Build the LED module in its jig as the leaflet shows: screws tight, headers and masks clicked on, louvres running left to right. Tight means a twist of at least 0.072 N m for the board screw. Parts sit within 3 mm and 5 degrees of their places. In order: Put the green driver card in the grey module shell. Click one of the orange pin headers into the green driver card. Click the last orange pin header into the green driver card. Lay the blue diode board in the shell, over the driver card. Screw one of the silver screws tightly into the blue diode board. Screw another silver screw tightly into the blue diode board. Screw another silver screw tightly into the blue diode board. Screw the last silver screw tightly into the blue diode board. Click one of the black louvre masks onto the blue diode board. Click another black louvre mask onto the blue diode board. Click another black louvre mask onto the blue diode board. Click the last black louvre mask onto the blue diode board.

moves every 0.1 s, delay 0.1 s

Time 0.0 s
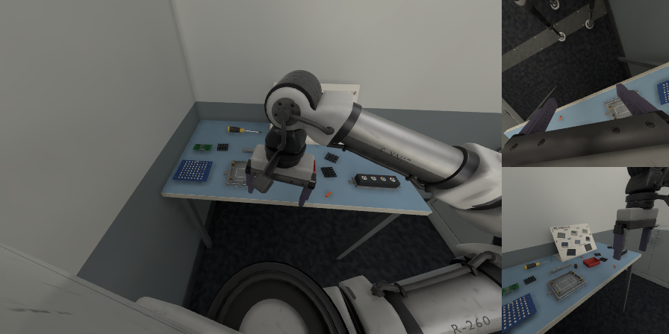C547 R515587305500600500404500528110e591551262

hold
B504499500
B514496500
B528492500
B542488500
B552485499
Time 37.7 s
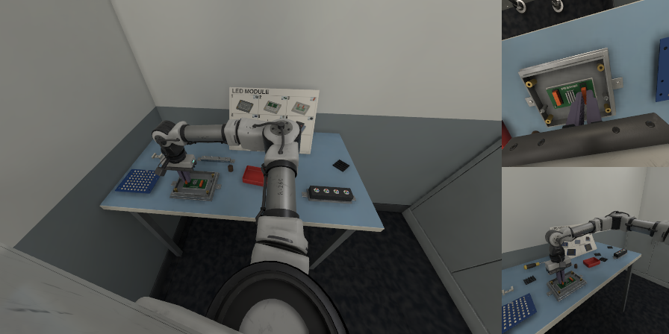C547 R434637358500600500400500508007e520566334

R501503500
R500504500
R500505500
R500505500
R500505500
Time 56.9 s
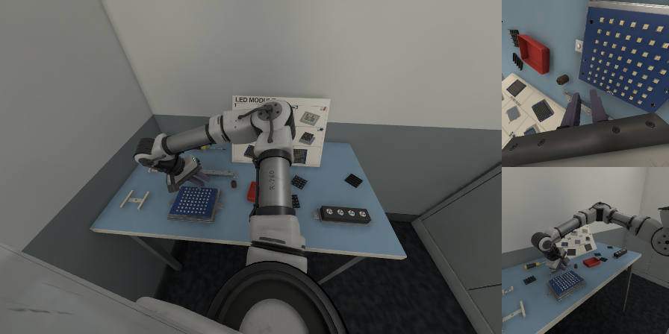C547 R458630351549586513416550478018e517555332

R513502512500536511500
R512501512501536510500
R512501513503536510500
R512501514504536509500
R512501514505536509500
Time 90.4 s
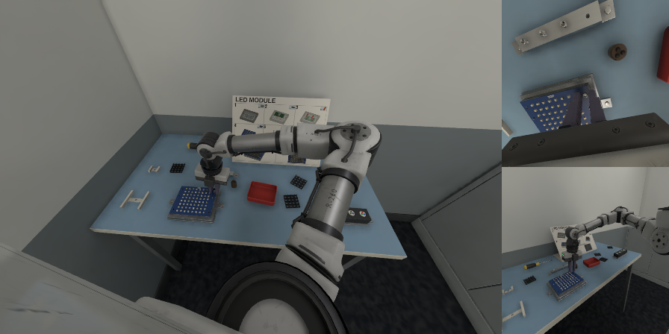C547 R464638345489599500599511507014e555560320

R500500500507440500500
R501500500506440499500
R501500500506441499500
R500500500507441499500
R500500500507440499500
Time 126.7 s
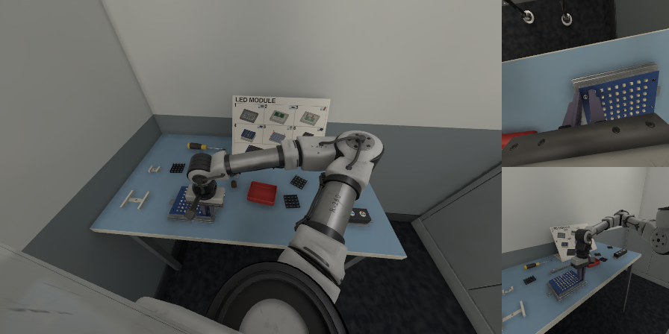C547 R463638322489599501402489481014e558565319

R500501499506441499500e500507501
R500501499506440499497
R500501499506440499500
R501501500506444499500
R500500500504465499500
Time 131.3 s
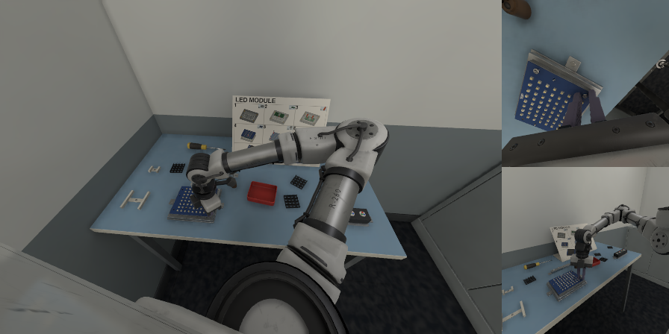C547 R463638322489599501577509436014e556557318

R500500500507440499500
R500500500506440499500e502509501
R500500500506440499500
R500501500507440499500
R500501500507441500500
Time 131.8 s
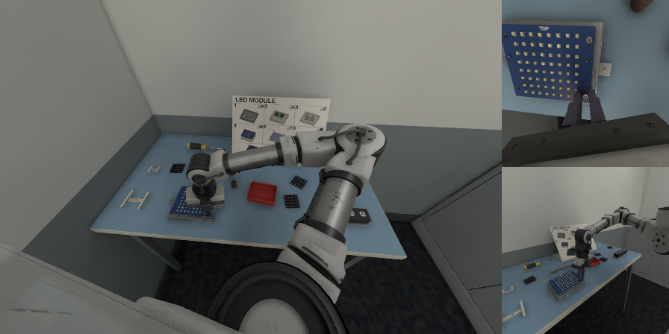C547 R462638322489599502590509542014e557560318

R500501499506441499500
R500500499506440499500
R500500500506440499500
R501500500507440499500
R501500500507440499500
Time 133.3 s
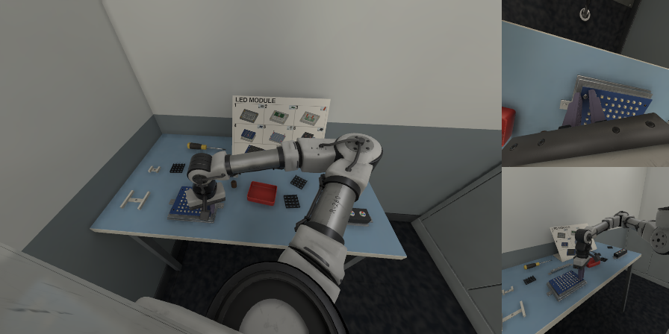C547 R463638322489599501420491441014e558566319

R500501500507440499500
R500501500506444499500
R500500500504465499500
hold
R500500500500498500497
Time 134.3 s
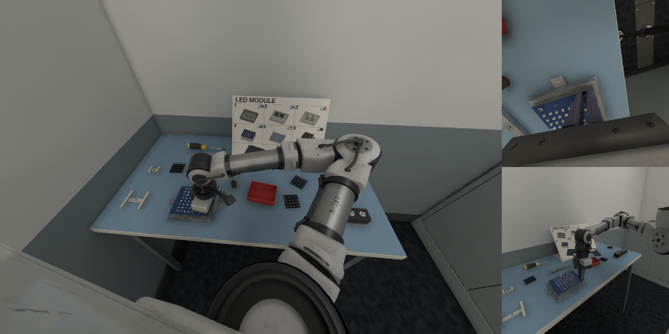C547 R463638322489599501483499401008e558567319

R500500500494550501500
R500500500493559501500
R500500500493559501500
R500500500493560501500
R500500500494560501500
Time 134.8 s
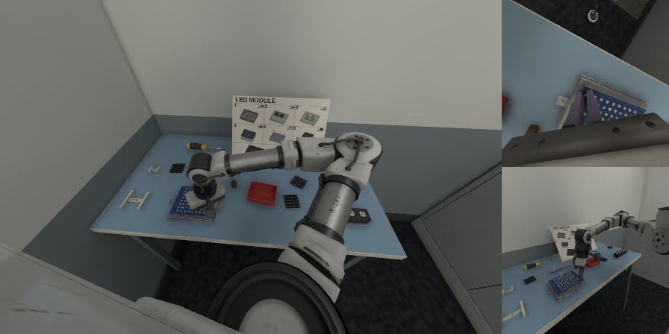C547 R463638322489599500407490464008e558565319

R500500500494560501500e500502500
R500500500493560501500
R500500500493560502500
R500500500493559501500
R500500500494559501500
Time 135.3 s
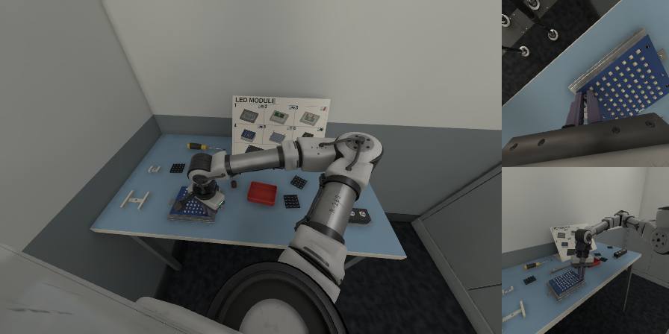C547 R463639322489599501427491568007e558565319

R500500500494560501500
R500500500494560501500
R500500500493560501500
R500500500493560501500
R500500500493560501500
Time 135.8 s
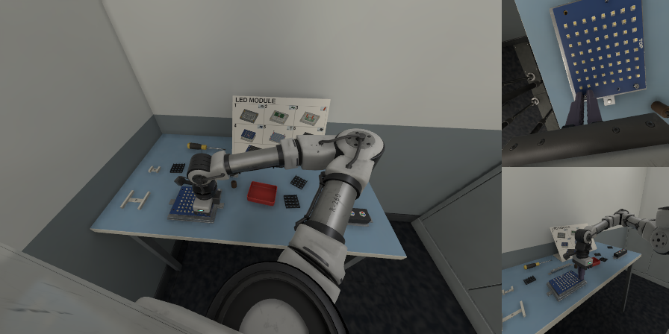C547 R462639322489599501528502596007e558563319

R500500500494559501500
R500500499494559501500
R500500499493560501500
R500500499493560501500
R500500499493560501500
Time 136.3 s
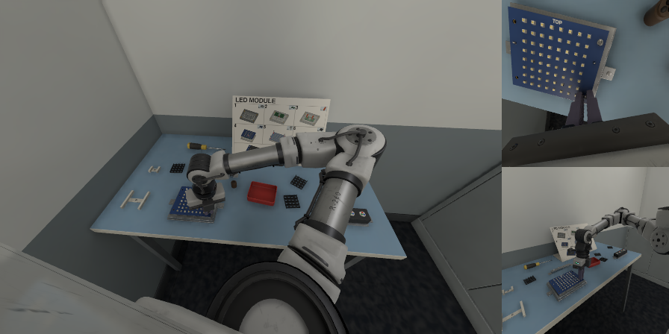C547 R463639322489599502598510517007e557560318

R500500499493559501500
R500500499493559502500
R500500499493560501500
R500500499493560501500
R500500499494556501507
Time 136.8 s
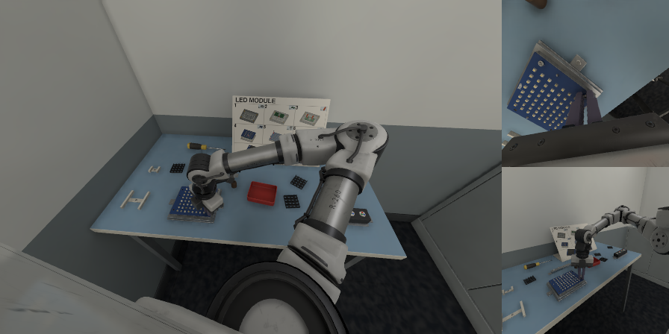C547 R463639322489599501558507419007e556557318

R499500499496535501500
hold
R500500500499502500500
R500500500
hold
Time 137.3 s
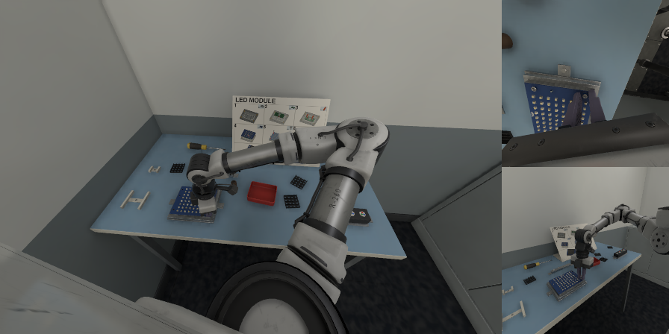C547 R463639322489599501529504405014e556556318

R500500500500495500500
R500500500503475500500
R500500500505454500500
R500500500506444499500
R500500501507442499500
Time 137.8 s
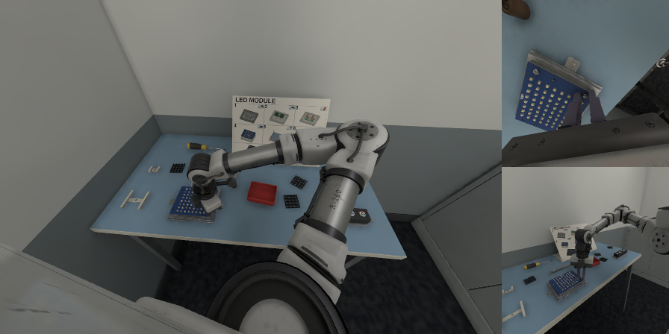C547 R463639322489599501576509436014e556557318

R500500500507442499500
R500500500506442499500
R500500500506442499500
R500500500507442499500
R500500500507441499500e503507500
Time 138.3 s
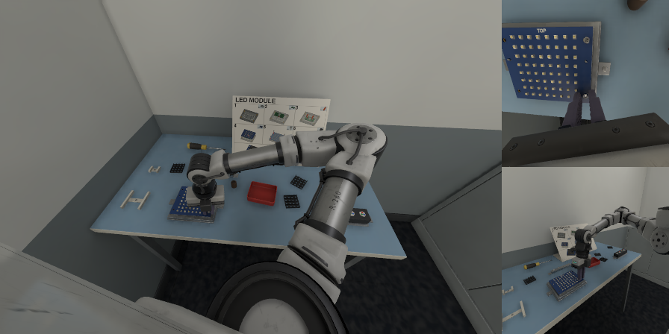C547 R463639322489599501592510538014e557560318

R500500500506441499500
R500501500505442496500
R500501500504442493500
R499501500503441492500
R500501500501445493500
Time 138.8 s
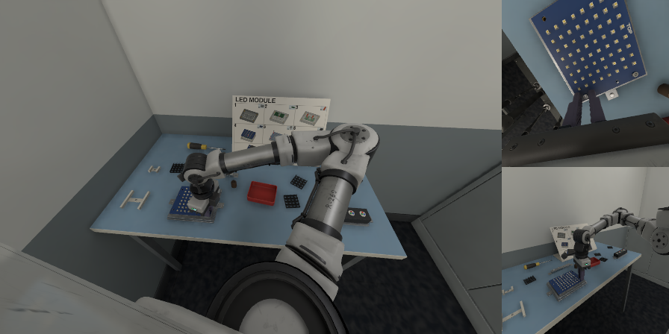C547 R463639322496600501509500600014e553560321

R500501500500466496500
R500501500500487498500
hold
hold
R500500500500501500485
hold
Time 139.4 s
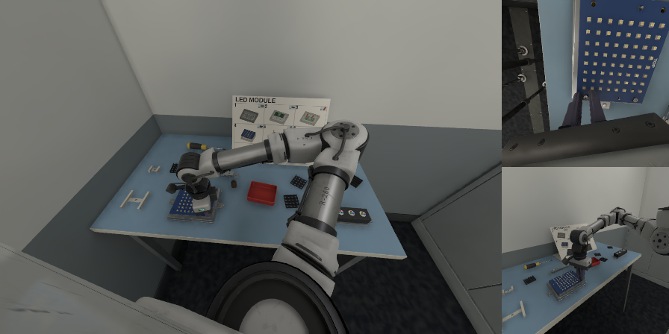C547 R462639322500600500477500597014e551560322

hold
hold
hold
hold
R500500500500501500500
R500500500500506500500
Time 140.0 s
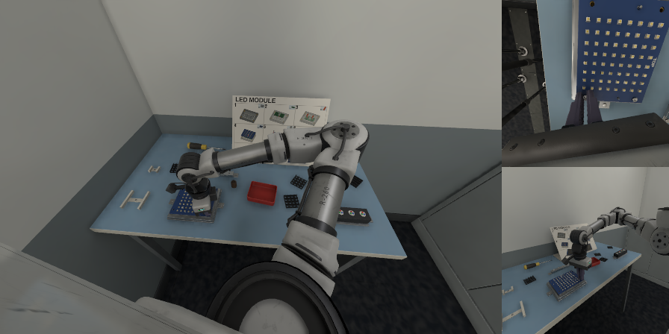C547 R462639322500600500479500598007e550560322

R500500500500512500500
R500500500500515500500
R500500499500516500500
R500500499500516501500
R500500499500514501500
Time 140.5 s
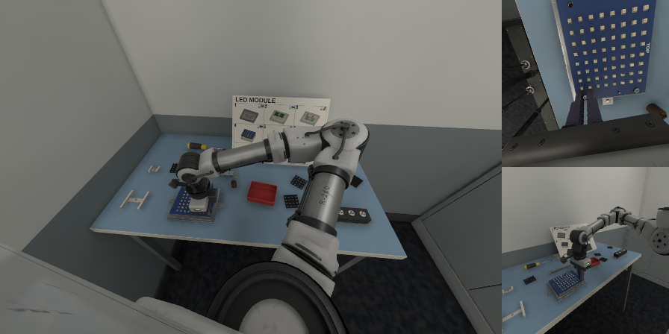C547 R462639322500600500505500600007e550559322

R500500499500509500500
hold
hold
R500500499500508500500
R500500499500516500500
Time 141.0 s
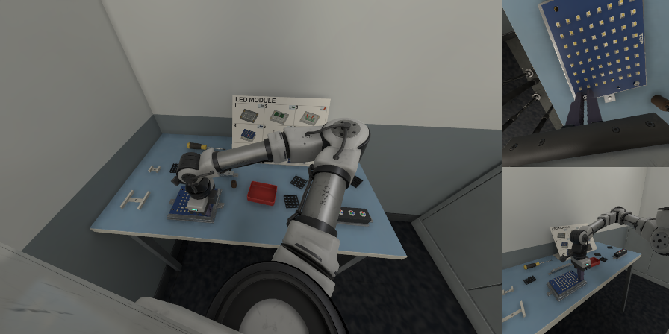C547 R462639322500600501518499598007e550558322

R500500499500520500500
R500500499500520500500
R500500499500513500500
hold
hold
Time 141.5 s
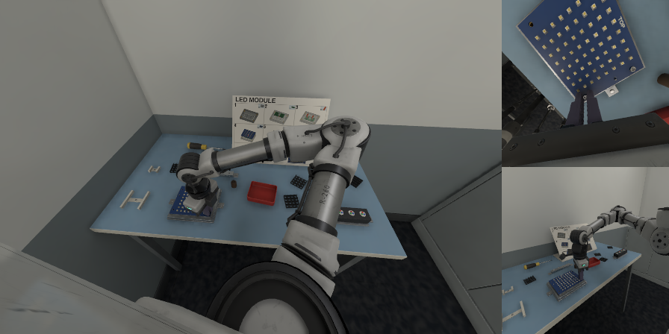C547 R462639322500600501542499591007e550557322

R500500499499500500510
R500500499499500500507
hold
hold
hold
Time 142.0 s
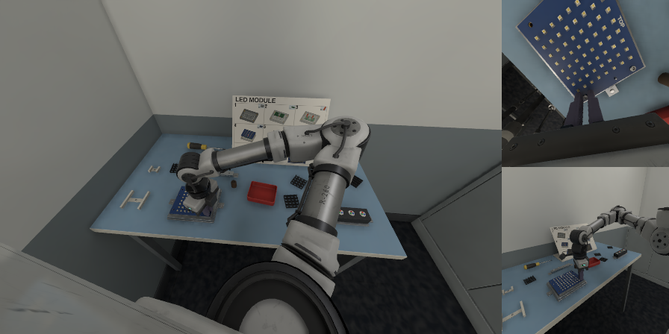C547 R462639322500600500543500590014e550557322

hold
R500500500500497500500
R500500500500481500500
R500500500500465500500
R500500500500458500500
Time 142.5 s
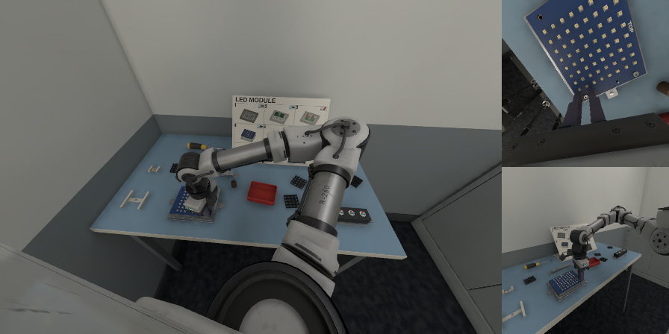C547 R462639322500600500517500599014e550558322

R500500500500459500485
R500500500500474500500
R500500500500490500500
hold
hold
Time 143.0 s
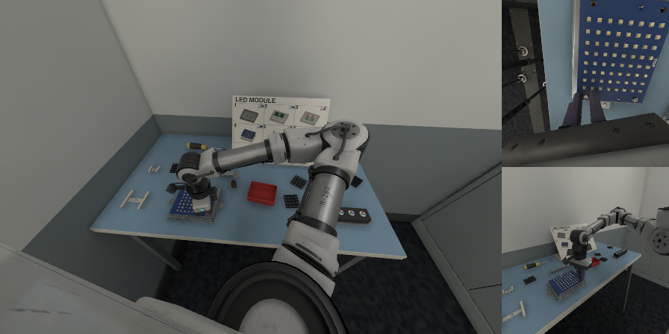C547 R462639322500600500477500597008e551560322

hold
R500500500500502500500
R500500500500510500500e502502500
R500500500500517500500
R500500500500521500500
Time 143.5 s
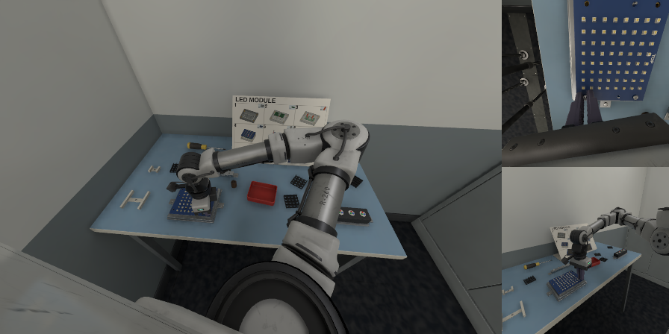C547 R462638322500600500490500600007e551560322

R500500499500523500500
R500500499500523500500
R500500499500523500500
R500500499500523500500
R500500499500521500500
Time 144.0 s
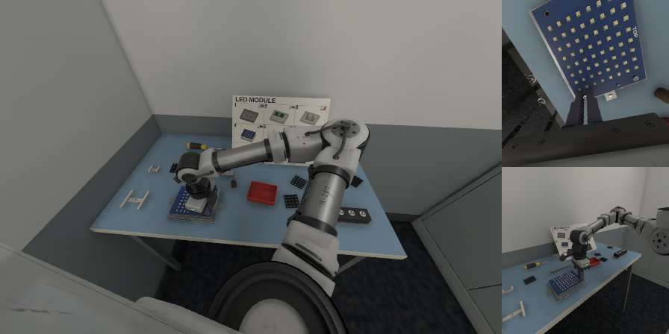C547 R462639322500600501532499595008e550558322

R500500499500513500500
hold
hold
R500500499500500500510
hold
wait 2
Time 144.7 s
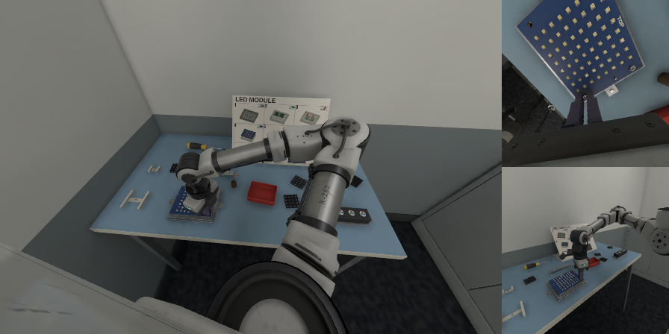C547 R463639322500600501543499590007e550558322

hold
hold
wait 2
R500494501500499500500
R500489502
R499486509500497501500
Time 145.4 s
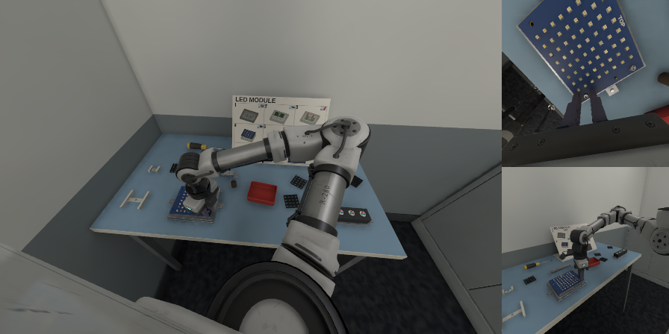C547 R463637322500600501542499591017e550557322

R498486519499495500500
R497489533499493500500
R497493544500492500500
R496497552500490500500
R496500556500489500500
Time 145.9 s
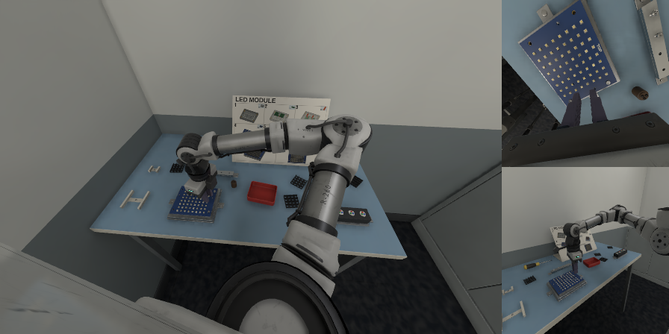C547 R461631338500600500531500595017e548558323

R495501557500489500500
R496501555501490500500
R496502549501491500500
R497505541501492500500
R497509530501494500500
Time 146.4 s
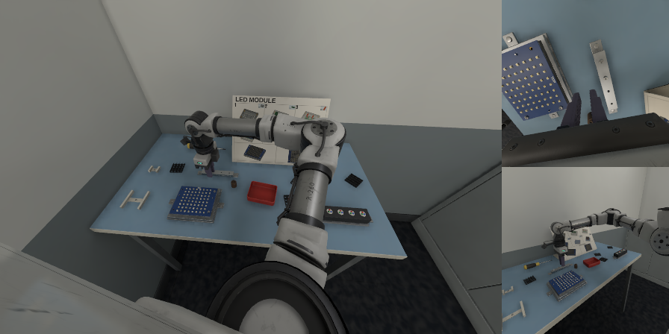C547 R458632367499600500513500599017e539563329

R498512520501496500500
R499511510
R500509503500499500500
R500505500
R500502500
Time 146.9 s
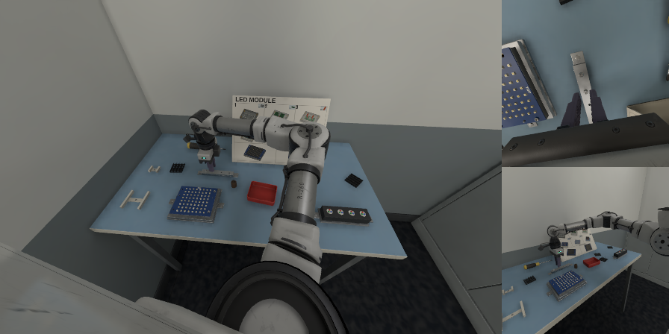C547 R458637374500600500507500600017e536567330

hold
hold
R500504500
R500507500
R500508500
R500506500
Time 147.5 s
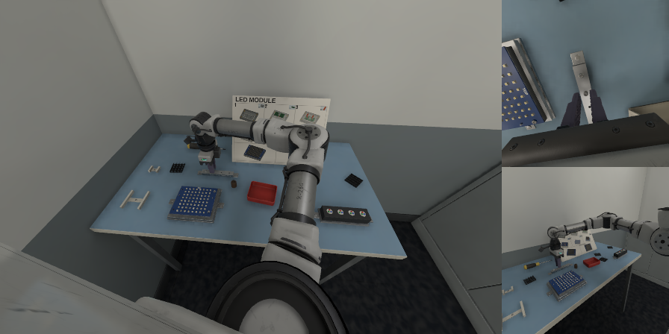C547 R458639374499600500507500600017e536568331

R500504500
hold
hold
R500500500500500499489
hold
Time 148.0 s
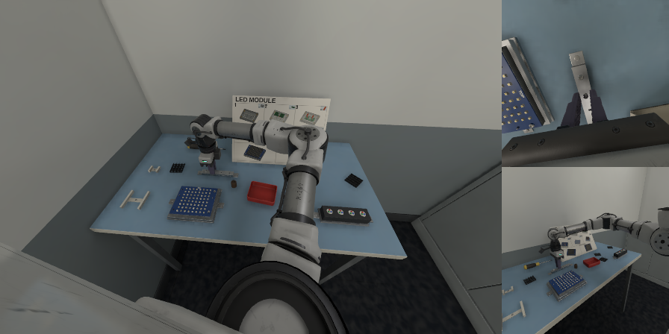C547 R458641374500600500507500600017e535568331

hold
hold
hold
hold
hold
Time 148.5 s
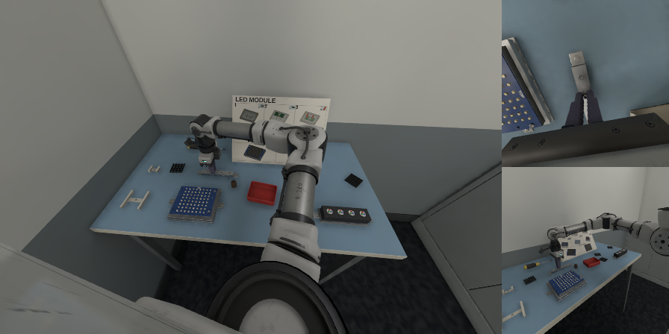C547 R458641374500600500507500600008e535568331

R500500500500500500497
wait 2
R500496500
R500491499
R496485495
R490481490
R479483480
R469489470
